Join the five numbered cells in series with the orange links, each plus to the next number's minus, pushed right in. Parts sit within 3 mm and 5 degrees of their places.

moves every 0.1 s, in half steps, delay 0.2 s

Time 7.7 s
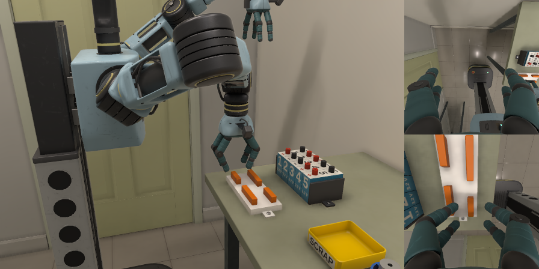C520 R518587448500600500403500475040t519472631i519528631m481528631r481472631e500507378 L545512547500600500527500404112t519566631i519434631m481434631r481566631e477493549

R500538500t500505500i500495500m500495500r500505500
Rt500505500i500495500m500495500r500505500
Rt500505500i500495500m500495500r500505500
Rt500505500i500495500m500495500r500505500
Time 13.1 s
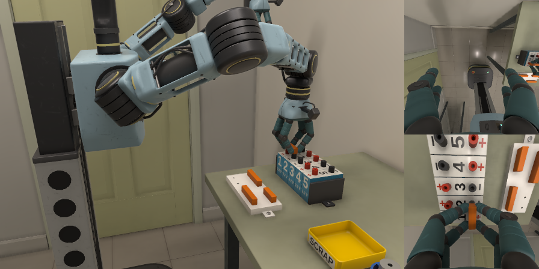C520 R557578457497600500404497472006t519490630i519513630m481512630r481489630e513505398 L544512548500600500527500404112t519566631i519434631m481434631r481566631e477494548

R497504499t500523486i500465476m500465476r500533477
Rt500508496i500487494m500487494r500513494
R500500500t500499500i500501500m500501500r500499500
R500496500t500497500i500503500m500503500r500497500
R497478499t500495500i500504500m500504500r500495500
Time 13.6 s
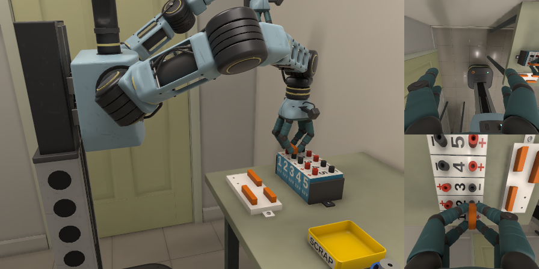C520 R557578457497600500404497472009t519489630i519514631m481513631r481488630e513505398 L545512548500600500527500404112t519566631i519434631m481434631r481566631e477494548

R490460498t500487501i500511500m500511500r500487501e494494492
R460448485i500511500m500512500r500489501
R425456471501502497500i500507500m500508500
R394480456i500502500m500503500
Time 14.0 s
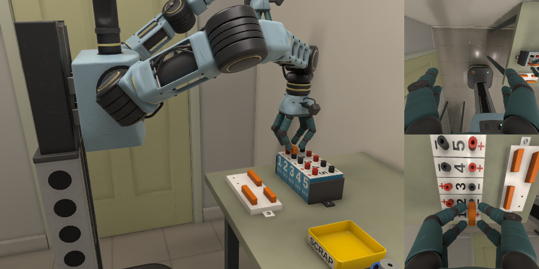C520 R555573456497600499404497472028t519478631i519523631m481522631r481479631e511504396 L545512548500600500527500404112t519566631i519434631m481434631r481566631e477493549

R383510452501502497500
R392548457499502498500e460526428
R412578468499502498500
R442584478
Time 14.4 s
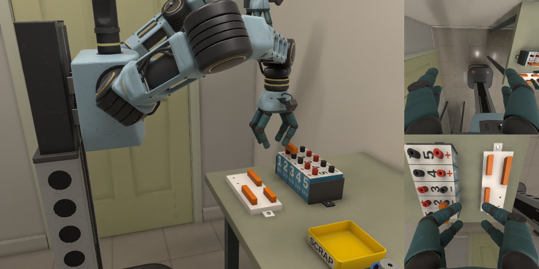C520 R538573449500600500404500474034t519475631i519525631m481526631r481476631e502504382 L544512547500600500527500404112t519566631i519434631m481434631r481566631e477493549

R469574490500502500500
R488546497
hold
hold
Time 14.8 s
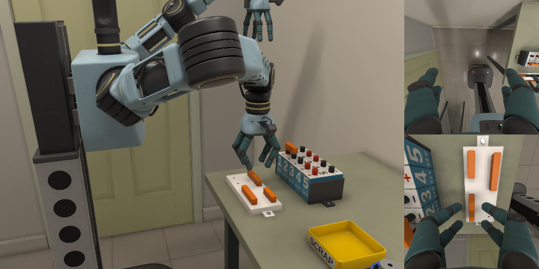C520 R531586446500600500403500475034t519475631i519525631m481525631r481476631e502508379 L545512547500600500527500404112t519566631i519434631m481434631r481566631e477494548

hold
hold
R498514501t500505500i500496500m500495500r500505500
R500530500
R500542500i500496500m500495500r500505500
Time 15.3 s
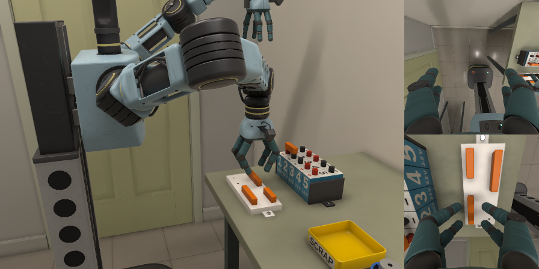C520 R531587446500600500403500475033t519475631i519525631m481525631r481476631e502509379 L545512547500600500527500404112t519566631i519434631m481434631r481566631e477494548

R500544500t500505500i500496500m500495500r500505500
R498530501i500496500m500495500r500505500
Rt500504500i500496500m500495500r500505500
Rt500505500i500496500m500495500r500505500
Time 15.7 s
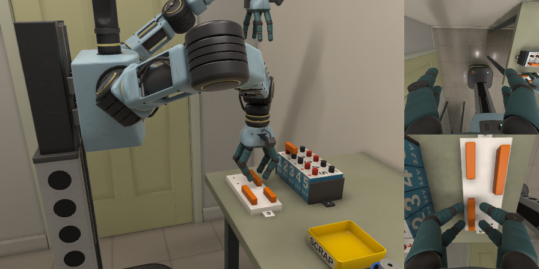C520 R531594446500600500403500475022t519482631i519520631m481519631r481482631e504510380 L545512547500600500527500404112t519566631i519434631m481434631r481566631e477494548

Ri500496500m500495500r500505500
Rt500505500i500496500m500495500r500505500
R498496501t500501500i500496500m500499500r500502500
R498482501t500499500i500496500r500499500
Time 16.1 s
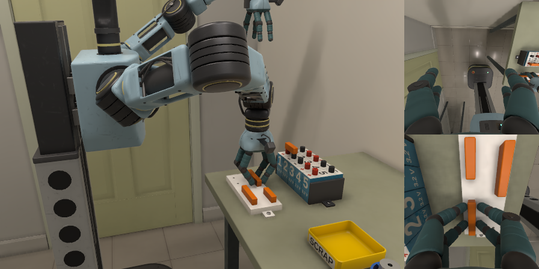C520 R531595446500600500403500475013t519487631i519516631m481514631r481487631e504510380 L545512547500600500527500404112t519566631i519434631m481434631r481566631e477494548

R498464501t500506497i500492497m500490496r500510496
R500442500500512500500t500519490i500474486m500471484r500528484e487490491
R503430501500524500500t500530482i500461472m500459470r500542469e486486493
R510424502500536500500t500531480i500458466m500456464r500544463e488482497
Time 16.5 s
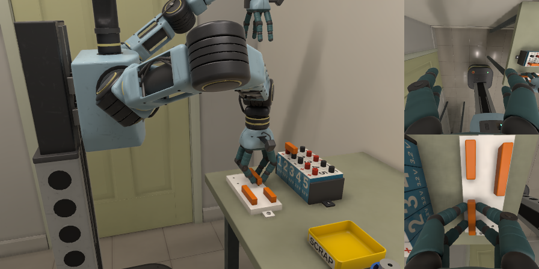C520 R531591446500600500403500475009t519487631i519513631m481513631r481488631e503509379 L545512547500600500527500404112t519566631i519434631m481434631r481566631e477494548

R517424503500540500500t500529481r500543464e491478504
R526428504500544500500
R536434506500544500500i500457465m500462469r500536469
R546444505498544501500
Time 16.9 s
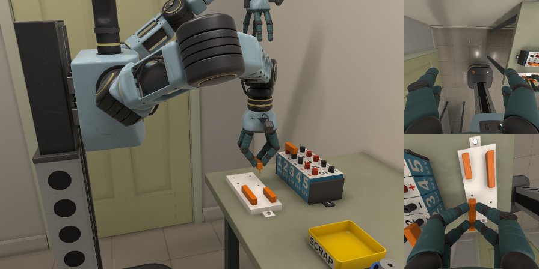C520 R533579446500600500400500495006t519490629i519513631m481508629r481494629e500506379 L545512547500600500527500404112t519566631i519434631m481434631r481566631e477493549

R556452507498544501500
R563464508500544500500
R568474508499544498500
R572484509499544498500
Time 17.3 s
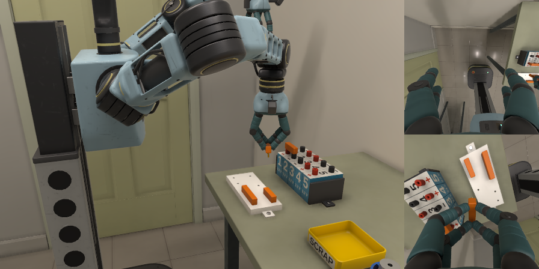C520 R542569447500600500402500521006t519490629i519513631m481508629r481494629e502501384 L545512547500600500527500404112t519566631i519434631m481434631r481566631e477493549

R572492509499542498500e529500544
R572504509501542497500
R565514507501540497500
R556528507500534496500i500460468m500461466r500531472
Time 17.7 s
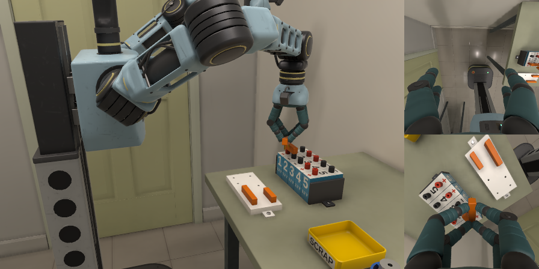C520 R554567448499600499411499545006t519490629i519512630m481508629r481495628e506500391 L545512547500600500527500404112t519566631i519434631m481434631r481566631e477494549

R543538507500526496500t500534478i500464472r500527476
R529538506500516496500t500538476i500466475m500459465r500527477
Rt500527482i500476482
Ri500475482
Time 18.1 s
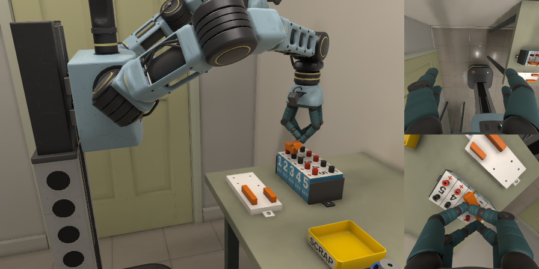C520 R562570449499600500421499561000t519492629i519499622m481509630r481502624e510502396 L545512547500600500527500404112t519566631i519434631m481434631r481566631e477494548

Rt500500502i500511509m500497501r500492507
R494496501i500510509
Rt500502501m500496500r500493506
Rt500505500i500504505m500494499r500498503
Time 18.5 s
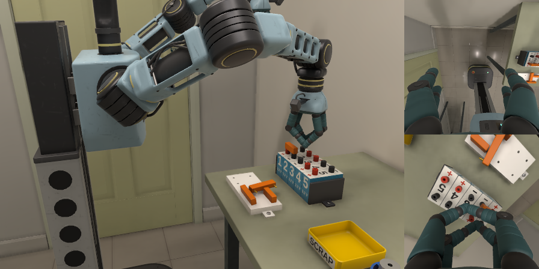C520 R562571449500600500422500562000t519490631i519500624m481510632r481500626e509502395 L544512547500600500527500404112t519566631i519434631m481434631r481566631e477493549

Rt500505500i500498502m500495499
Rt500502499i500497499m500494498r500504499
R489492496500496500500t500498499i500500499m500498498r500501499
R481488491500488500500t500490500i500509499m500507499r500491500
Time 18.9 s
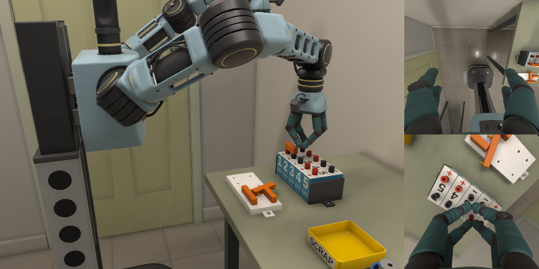C520 R563572449500600500422500562000t519494631i519507632m481508632r481494632e509502396 L545512548500600500527500404112t519566631i519434631m481434631r481566631e477494548

R463484482500476500500t500484500i500516500m500516499r500483500
R441486472500466500500t500484500i500517500m500517500r500482500
R426490464500458500500
R417496459498454501500i500506500e459516431
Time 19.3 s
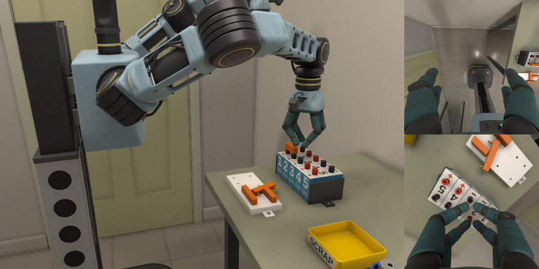C520 R559570447500600500417500555018t519482631i519516631m481516631r481485632e506501391 L545512548500600500527500404112t519566631i519434631m481434631r481566631e477494548

R415500458498454501500e459526431
R415504458498454501500
R417510459499452503500
R417516459499452503500
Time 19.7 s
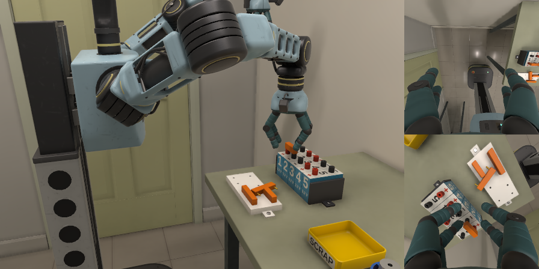C520 R546569440501600500405501532034t519475631i519525631m481525631r481475631e498504378 L545512547500600500527500404112t519566631i519434631m481434631r481566631e477494548

R420526460499452503500
R423534463498452501500
R432548467498452501500
R444560475498454501500
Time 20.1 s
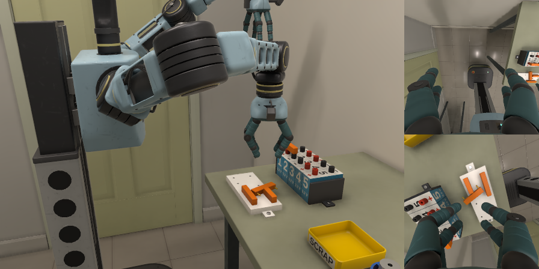C520 R533572433501600500400501505034t519475631i519525631m481525631r481475631e491513367 L545512547500600500527500404112t519566631i519434631m481434631r481566631e477494548

R461564483499462503500
R478558490499472503500
R488540497500484500500
R494520501500492500500
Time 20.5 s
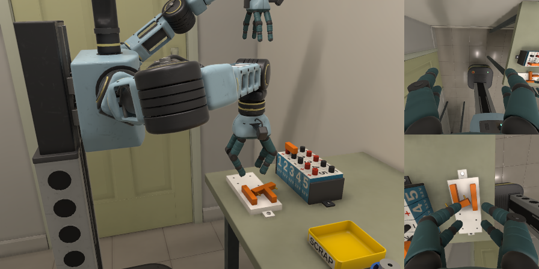C520 R524582429500600500402500479034t519475631i519525631m481525631r481475631e487523362 L545512547500600500527500404112t519566631i519434631m481434631r481566631e477494548

hold
hold
hold
R501514497t500504500i500495500m500494500r500506500
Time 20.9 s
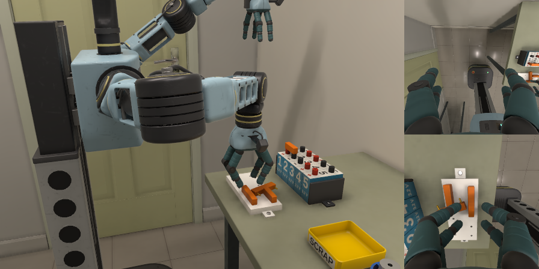C520 R523586429500600500403500474034t519475631i519525631m481525631r481475631e487524362 L545512547500600500527500404112t519566631i519434631m481434631r481566631e477494548

R501528493
R501540493t500504500i500495500m500494500
R500540496t500504500i500496500m500496500r500504500
R497530499t500503499i500494498m500494498r500506498
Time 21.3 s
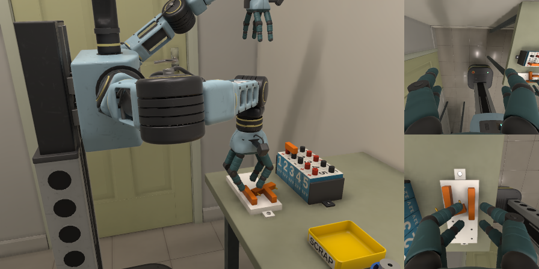C520 R524590428500600500403500474026t519478631i519521631m481520631r481480631e487525362 L545512547500600500527500404112t519566631i519434631m481434631r481566631e477494548

Rt500510497i500484494m500483494r500517494
Rt500502499i500495498m500495498r500505498
Rt500505499i500492498m500491497r500509497
Rt500497502i500507503m500506502r500494502
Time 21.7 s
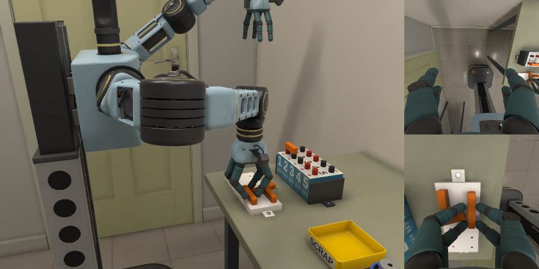C520 R524594427500600500403500474011t519485629i519512629m481513629r481487630e487525362 L545512547500600500527500404112t519566631i519434631m481434631r481566631e477494548

Rt500497502i500508503m500507502r500494502
Rt500507497i500488495m500486494r500514494
Rt500522489i500467481m500466480r500534480
Rt500530481i500456466m500456466r500544466
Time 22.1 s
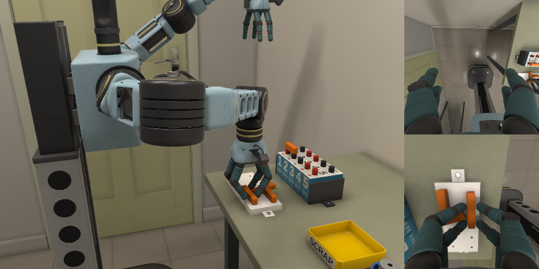C520 R524594427500600500403500474016t519484630i519516630m481515630r481485630e487525362 L545512547500600500527500404112t519566631i519434631m481434631r481566631e477494548

Rt500526484i500461470m500460468r500541468
hold
Rt500525485
hold
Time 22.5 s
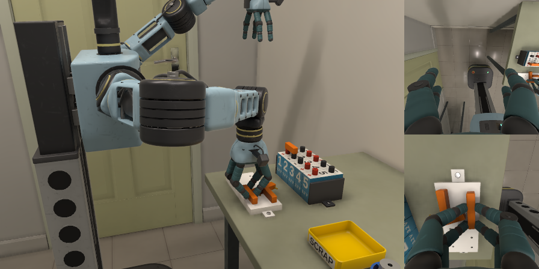C520 R524594427500600500403500474007t519488628i519511629m481511629r481488629e487525362 L545512547500600500527500404112t519566631i519434631m481434631r481566631e477494548

hold
R498488501
R498472501
R501450502500494500500
R505434502500482500500e497488499
R515424504500470500500e505478506
R528424507500462500500
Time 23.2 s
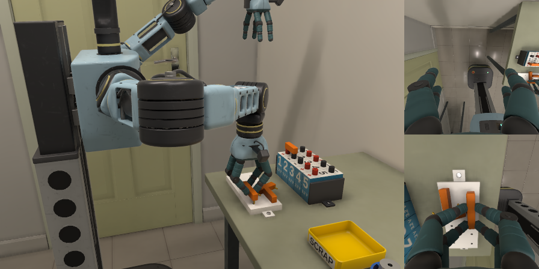C520 R524589427500600500404500473007t519488628i519511629m481511629r481488629e486524361 L545512547500600500527500404112t519566631i519434631m481434631r481566631e477494548

R542432509500458500500
R553442511500456500500
R563452513500456500500
R570462514499456498500
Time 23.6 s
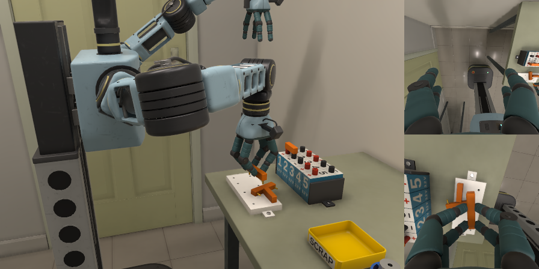C520 R529577428500600500412500452007t519488628i519511629m481511629r481488629e489518365 L545512547500600500527500404112t519566631i519434631m481434631r481566631e477494549

R576472516499456498500
R578482517499456498500
R580488516501456497500
R580494516501456497500e544486548
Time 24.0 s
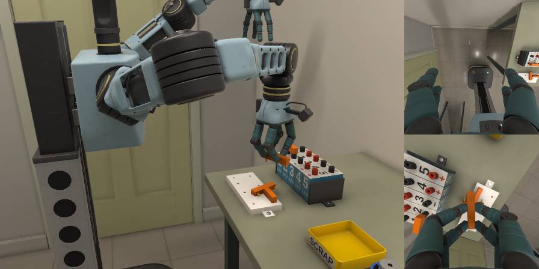C520 R542571431499600500427499431007t519488628i519511629m481511629r481488629e495509372 L545512547500600500527500404112t519566631i519434631m481434631r481566631e477494549

R579496514501456497500e547494549
R577500513499458498500
R569504512499462498500
R555506510499472498500
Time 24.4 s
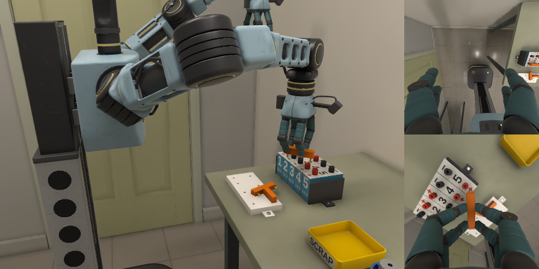C520 R556570433499600500448500415007t519488628i519511629m481511629r481488629e503507381 L545512547500600500527500404112t519566631i519434631m481434631r481566631e477493549

R536506507501482497500
R517504503t500524486r500540467
R505502502501496497500
hold
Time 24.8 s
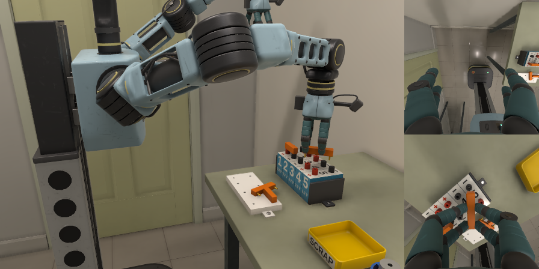C520 R565571435500600500462500407007t519488628i519511629m481511629r481488629e507507386 L545512548500600500527500404112t519566631i519434631m481434631r481566631e477493549

hold
hold
R499508498498502501500
R501518497497504503500
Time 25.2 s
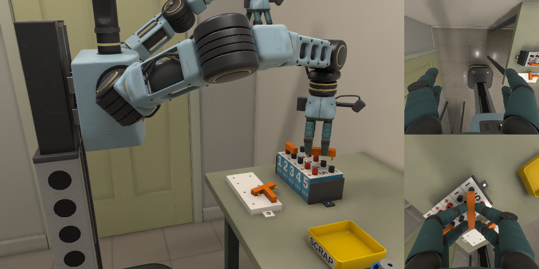C520 R566571435500600500463500407007t519488628i519510629m481511629r481488629e507507386 L545512547500600500527500404112t519566631i519434631m481434631r481566631e477493549

R499522498
R498520501
R498516501
R498516501
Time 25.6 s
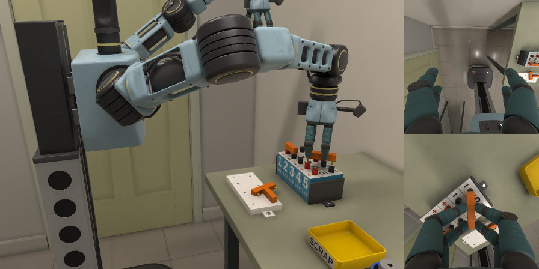C520 R566574435499600499462498408007t519488628i519510629m481511629r481488629e508508387 L545512547500600500527500404112t519566631i519434631m481434631r481566631e477493549

R498518501
R497520499
R497524499
R497524499t500524487m500460467
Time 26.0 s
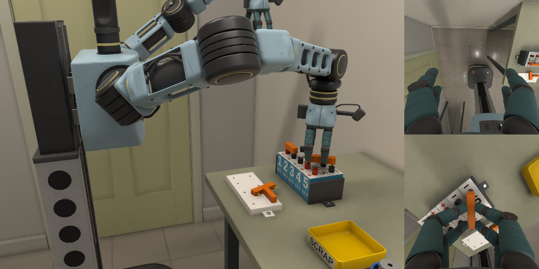C520 R566576435499600499462499408006t519488628i519510629m481511629r481488629e508508387 L544512548500600500527500404112t519566631i519434631m481434631r481566631e477493549

R497528499
R499528498
Rt500525485i500462470m500460469r500540469
hold
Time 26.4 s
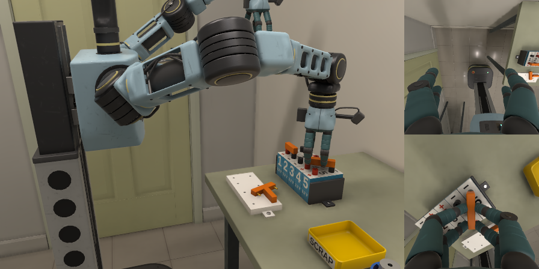C520 R566578435499600499462499408006t519488628i519510629m481511629r481489629e509509387 L544512548500600500527500404112t519566631i519434631m481434631r481566631e477493549

R499516498
R497508499
R497506499
hold
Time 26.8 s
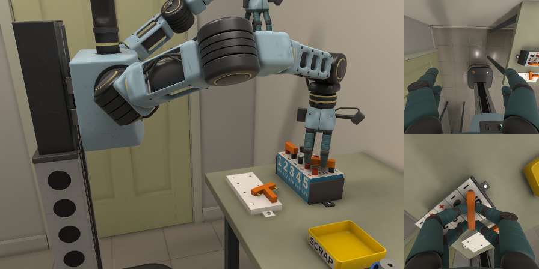C520 R566578435499600499462499408006t519488628i519511629m481511629r481489629e509509387 L544512548500600500527500404112t519566631i519434631m481434631r481566631e477494549

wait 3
R498504501t500520490i500469480m500468479r500532479
Rt500507497i500488495m500488495r500512495
R498500501t500499500i500501500m500501500r500499500
R497496499t500497500i500503500m500503500r500497500
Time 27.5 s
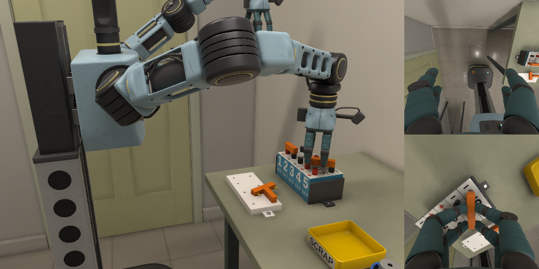C520 R566578435499600499462499408009t519487628i519512629m481512630r481487629e509509387 L545512547500600500527500404112t519566631i519434631m481434631r481566631e477493549

R497478499t500495500i500505500m500505500r500495500
R489460501500502500500t500480502i500521501m500520501r500480501e493494494
R460454503499514498500t500467502i500532501m500532501r500467501
R426462507499528498500t500471502i500531501m500531501r500469501
R400478508499540498500
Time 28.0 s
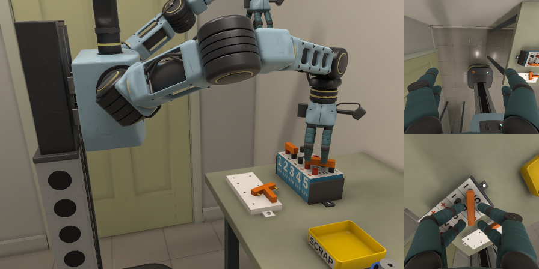C520 R564573435499600499460499408043t519468631i519528631m481528631r481471631e507507386 L545512548500600500527500404112t519566631i519434631m481434631r481566631e477493549

R390494509500546500500
R388510510503548501500e460510452
R390522509501550502500i500502500e464516455
R400540508500550500500e474522463
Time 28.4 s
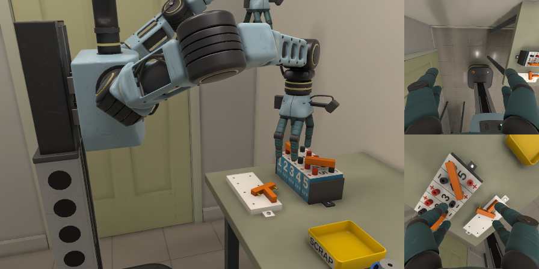C520 R547571436500600499439500421080t519451631i519548631m481548631r481451631e499506377 L545512547500600500527500404112t519566631i519434631m481434631r481566631e477493549

R416556508500546500500
R441564505501538502500
R467558504501526502500
R486538502
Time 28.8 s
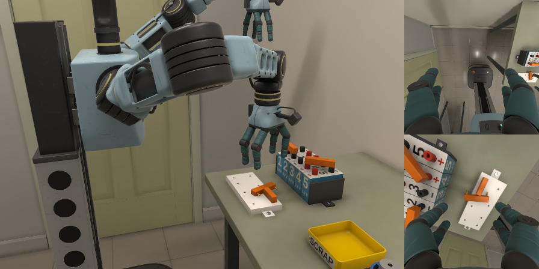C520 R533579437501600500420500441081t519451631i519549631m481549631r481451631e496510372 L545512547500600500527500404112t519566631i519434631m481434631r481566631e477493549

hold
hold
hold
R497512499
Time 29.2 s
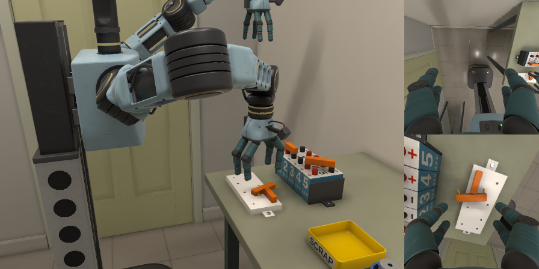C520 R531584437500600500416500445081t519451631i519549631m481549631r481451631e496511372 L545512547500600500527500404112t519566631i519434631m481434631r481566631e477493549

R497524499
R497540499
R498546501500498500500
R496546502
R498538501
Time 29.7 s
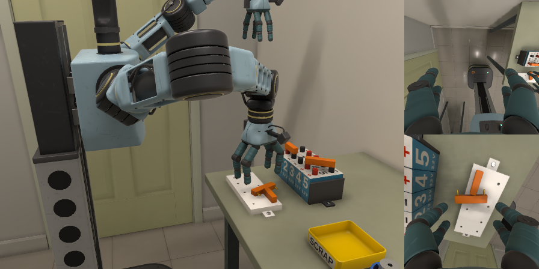C520 R531589437500600500416500445081t519451631i519549631m481549631r481451631e497512373 L545512547500600500527500404112t519566631i519434631m481434631r481566631e477493549

R496524502
hold
R498502501
hold
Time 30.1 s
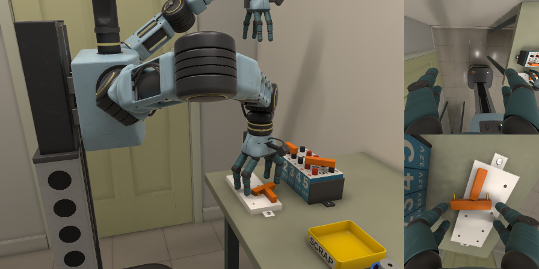C520 R531595437500600500417500445081t519451631i519549631m481549631r481451631e499513374 L545512547500600500527500404112t519566631i519434631m481434631r481566631e477493549

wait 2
Rt500506500i500494500m500494500r500507500
Rt500510500m500489500r500511500
Rt500505500m500495500r500506500
Rt500505500i500494500m500495500r500505500
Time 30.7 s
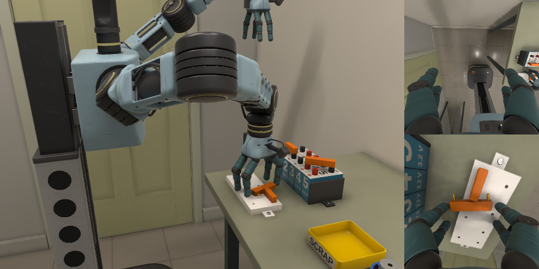C520 R531595437500600500417500445073t519456631i519546631m481545631r481455631e499513374 L545512547500600500527500404112t519566631i519434631m481434631r481566631e477493549

Rt500503500i500494500m500497500r500503500
Rt500511499i500484499m500484499r500516499
Rt500521497i500469495m500468494r500531494
Rt500526495i500461491m500464491r500536490
Rt500519497i500470495m500481495r500519495
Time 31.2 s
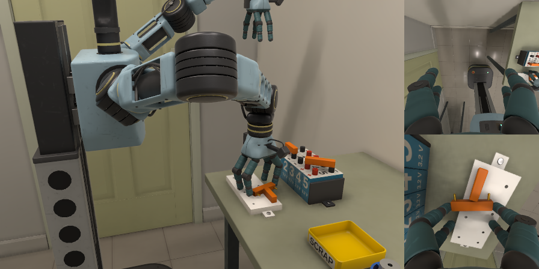C520 R531595437500600500417500445065t519460631i519541631m481535631r481466631e499513374 L545512547500600500527500404112t519566631i519434631m481434631r481566631e477493549

Rt500512499i500479498m500504502r500497502
Rt500508500i500485499m500517505r500483506
Rt500506500i500489499m500520505r500480505
Rt500504500i500492500m500516503r500484503
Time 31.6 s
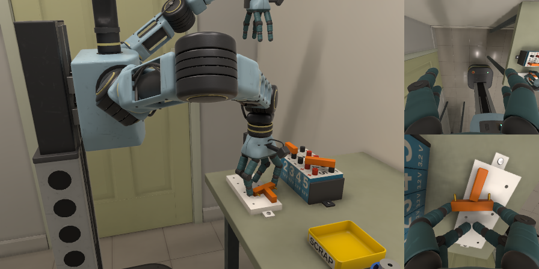C520 R531595437500600500417500445064t519461631i519541631m481513627r481487627e499513374 L545512547500600500527500404112t519566631i519434631m481434631r481566631e477493549

Rt500503500i500495500m500512501r500488501
Rt500502500i500497500m500509501r500491501
R496494502t500501500i500498500m500507500r500492500
R496488502m500505500r500494500
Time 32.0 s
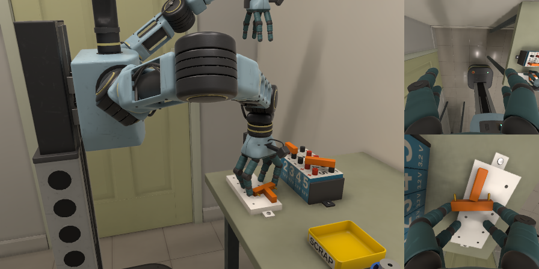C520 R531595437500600500417500445066t519460631i519542631m481532631r481469631e499513373 L545512547500600500527500404112t519566631i519434631m481434631r481566631e477493549

R497476503t500501500i500498500m500504500
R497464503t500503500i500495500m500499500r500501500
R497448503t500506500i500489500m500493500r500507500
R496440502t500509499i500485499m500489499r500511499e487496491
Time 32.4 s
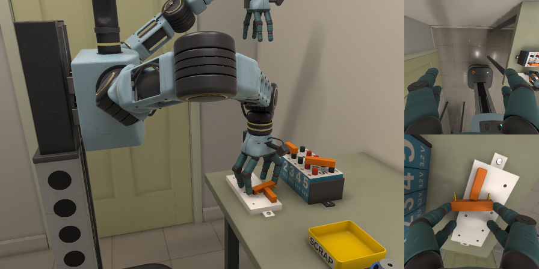C520 R531593437500600500417500445067t519460631i519543631m481537631r481463631e498512373 L545512547500600500527500404112t519566631i519434631m481434631r481566631e477493549

R496454502e490498493
R496474502t500510499e497500497
R498492501500500500500t500507500i500490499m500501500r500499500e501498502
Rt500506500i500492500m500504501r500496501
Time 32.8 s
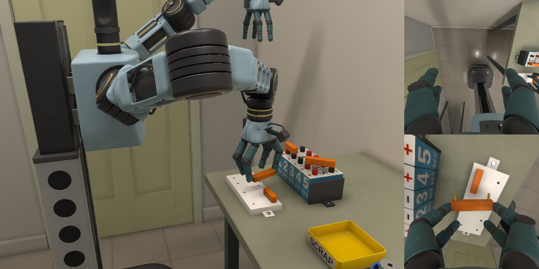C520 R531584438500600500417500445065t519461631i519541631m481528630r481472630e496512372 L545512547500600500527500404112t519566631i519434631m481434631r481566631e477494549

Rt500505500i500493500m500506501r500494501
Rt500504500i500494500m500505501r500495501
R497492499503492501500t500503500i500495500m500505500r500495500
R498484501507480506500
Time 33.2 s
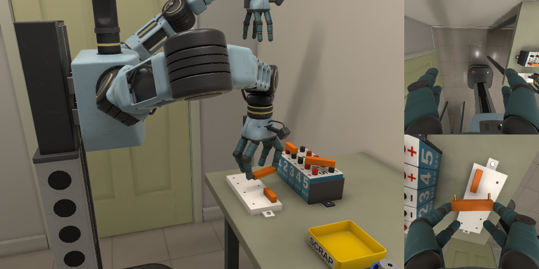C520 R531584438500600500417500445065t519461631i519542631m481531631r481469631e496511372 L545512547500600500527500404112t519566631i519434631m481434631r481566631e477493549

R502470499515460513500m500503500
R509456500522438523500t500503500i500495500r500498500
R518448501525420530500i500496500
R530448504526412537500i500495500
